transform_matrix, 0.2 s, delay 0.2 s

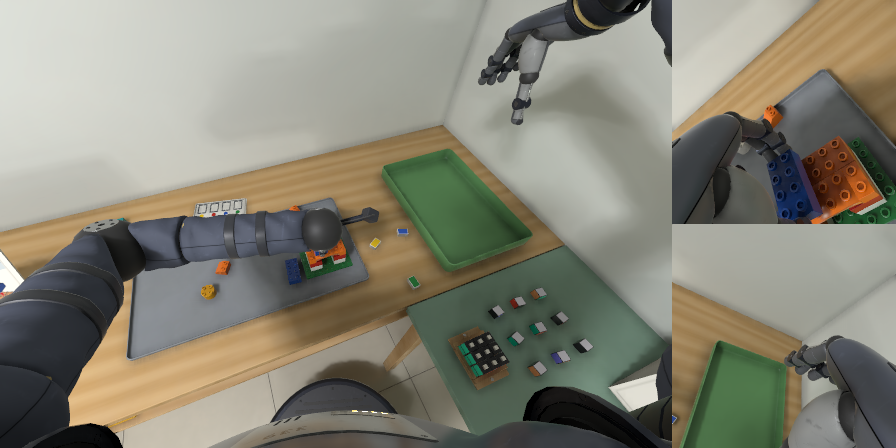R 532 -300 433, 0 0 -100, 100 0 0, 96, tips 15 -12 123, 21 106 124, 4 106 125, -13 107 122, -28 104 102. L 492 15 98, 0 0 -100, -97 -26 0, 58, tips 15 -12 124, 24 -84 125, 6 -85 125, -10 -43 56, -22 -42 51. Camera 124 -5 665, 59 -4 -81, -7 -100 0
right matrix: -0.001 1.000 0.000 0.532 1.000 0.001 0.000 -0.300 0.000 0.000 -1.000 0.433; gripper: 0.096; thumb: 0.015 -0.012 0.123; index: 0.021 0.106 0.124; middle: 0.004 0.106 0.125; ring: -0.013 0.107 0.122; little: -0.028 0.104 0.102
left matrix: 0.261 -0.965 0.004 0.492 -0.965 -0.261 -0.004 0.015 0.005 -0.003 -1.000 0.098; gripper: 0.058; thumb: 0.015 -0.012 0.124; index: 0.024 -0.084 0.125; middle: 0.006 -0.085 0.125; ring: -0.010 -0.043 0.056; little: -0.022 -0.042 0.051

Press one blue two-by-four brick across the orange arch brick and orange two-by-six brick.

right matrix: 0.001 1.000 0.000 0.532 1.000 -0.001 0.000 -0.299 0.000 0.000 -1.000 0.433
left matrix: 0.260 -0.965 0.019 0.490 -0.965 -0.261 -0.013 0.016 0.018 -0.015 -1.000 0.090; gripper: 0.043; thumb: 0.016 -0.038 0.119; index: 0.023 -0.069 0.124; middle: 0.006 -0.072 0.123; ring: -0.010 -0.044 0.055; little: -0.021 -0.042 0.051
